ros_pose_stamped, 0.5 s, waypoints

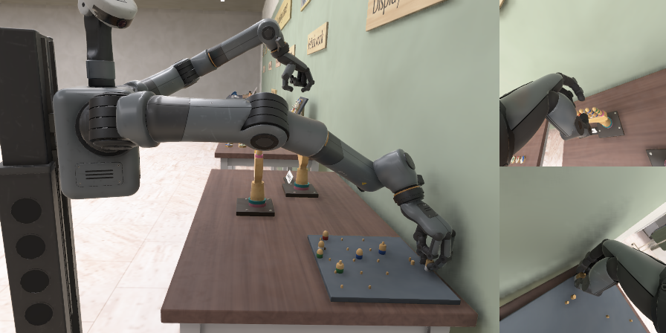R 742 -391 777, 1 1 -100, 24 -97 0, 8, tips 16 33 124, 25 59 125, 6 56 125, -13 40 62. L 659 196 1123, 0 0 -100, -100 -3 0, 14, tips 17 -25 107, 26 -68 110, 6 -44 75, -13 -40 67. Base. Camera 130 -974 1156, 29 93 -23, 96 -29 3
right_pose: {position: {x: 0.7419, y: -0.3906, z: 0.7765}, orientation: {x: -0.993, y: -0.121, z: -0.006, w: 0.002}}
right_gripper: {position: 0.0076}
right_thumb: {thumb_x: 0.0164, thumb_y: 0.0332, thumb_z: 0.1236}
right_index: {index_x: 0.0245, index_y: 0.0586, index_z: 0.1250}
right_middle: {middle_x: 0.0056, middle_y: 0.0562, middle_z: 0.1246}
right_ring: {ring_x: -0.0132, ring_y: 0.0402, ring_z: 0.0622}
left_pose: {position: {x: 0.6587, y: 0.1956, z: 1.1231}, orientation: {x: 0.718, y: -0.696, z: 0.000, w: 0.000}}
left_gripper: {position: 0.0142}
left_thumb: {thumb_x: 0.0171, thumb_y: -0.0250, thumb_z: 0.1073}
left_index: {index_x: 0.0259, index_y: -0.0678, index_z: 0.1095}
left_middle: {middle_x: 0.0056, middle_y: -0.0437, middle_z: 0.0747}
left_ring: {ring_x: -0.0131, ring_y: -0.0404, ring_z: 0.0666}
base: {forward: 0.0000, left: 0.0000, turn_left: 0.000}

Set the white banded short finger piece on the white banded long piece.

right_pose: {position: {x: 0.7226, y: -0.3491, z: 0.8349}, orientation: {x: -0.989, y: -0.149, z: -0.005, w: 0.004}}
right_gripper: {position: 0.0000}
right_thumb: {thumb_x: 0.0176, thumb_y: 0.0437, thumb_z: 0.1208}
right_index: {index_x: 0.0236, index_y: 0.0524, index_z: 0.1230}
right_middle: {middle_x: 0.0056, middle_y: 0.0524, middle_z: 0.1230}
right_ring: {ring_x: -0.0132, ring_y: 0.0402, ring_z: 0.0586}
left_pose: {position: {x: 0.6587, y: 0.1954, z: 1.1233}, orientation: {x: 0.718, y: -0.696, z: 0.000, w: 0.000}}
left_gripper: {position: 0.0141}
left_thumb: {thumb_x: 0.0172, thumb_y: -0.0250, thumb_z: 0.1073}
left_index: {index_x: 0.0256, index_y: -0.0673, index_z: 0.1095}
left_middle: {middle_x: 0.0056, middle_y: -0.0436, middle_z: 0.0746}
left_ring: {ring_x: -0.0133, ring_y: -0.0407, ring_z: 0.0662}
